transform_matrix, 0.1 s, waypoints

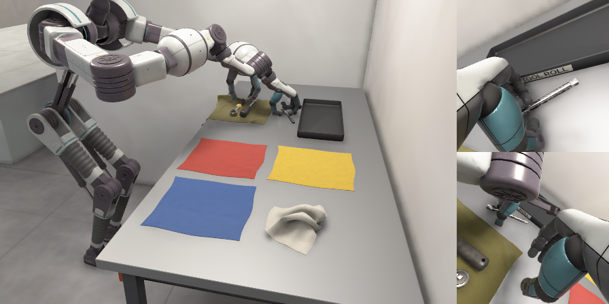R 748 -56 981, -1 0 -100, 99 15 -1, 40, tips 21 28 153, 30 88 154, 6 88 154. L 906 89 860, 0 -1 -100, -92 -39 0, 12, tips 24 -35 133, 26 -81 135, 9 -54 93. Base. Camera 1040 -1446 1435, -22 87 -44, 97 24 0
right matrix: -0.154 0.988 -0.009 0.748 0.988 0.154 -0.002 -0.056 0.000 -0.009 -1.000 0.981; gripper: 0.040; thumb: 0.021 0.028 0.153; index: 0.030 0.088 0.154; middle: 0.006 0.088 0.154
left matrix: 0.395 -0.919 0.004 0.906 -0.919 -0.395 -0.011 0.089 0.012 0.001 -1.000 0.860; gripper: 0.012; thumb: 0.024 -0.035 0.133; index: 0.026 -0.081 0.135; middle: 0.009 -0.054 0.093
base: 0.000 0.000 0.000

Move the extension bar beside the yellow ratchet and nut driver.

right matrix: -0.154 0.988 -0.010 0.749 0.988 0.154 -0.002 -0.056 0.000 -0.010 -1.000 0.981; thumb: 0.021 0.029 0.153; index: 0.030 0.087 0.154
left matrix: 0.380 -0.925 0.000 0.906 -0.925 -0.380 -0.009 0.089 0.008 0.003 -1.000 0.857; gripper: 0.011; thumb: 0.025 -0.035 0.133; index: 0.026 -0.080 0.136; middle: 0.008 -0.054 0.093
